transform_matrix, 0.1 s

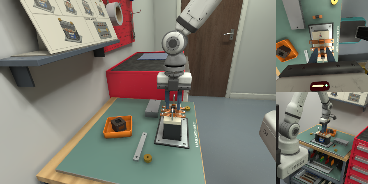R 474 -31 925, 0 0 -100, -100 -6 0, 28. Base. Camera 429 458 1199, 31 -86 -40, -95 -31 -7
matrix: 0.056 -0.998 0.000 0.474 -0.998 -0.056 0.003 -0.031 -0.003 0.000 -1.000 0.925; gripper: 0.028
base: 0.000 0.000 0.000

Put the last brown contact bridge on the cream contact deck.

matrix: 0.055 -0.998 0.001 0.473 -0.998 -0.055 0.003 -0.033 -0.003 -0.001 -1.000 0.941
